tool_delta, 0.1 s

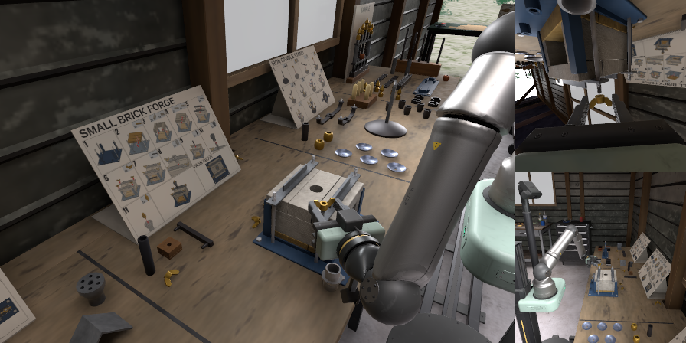R 135 388 506, -20 8 98, -98 0 -21, 43. Base. Camera 556, 0 52 86, 100 0 0

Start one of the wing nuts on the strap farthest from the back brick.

R501500500501501500495
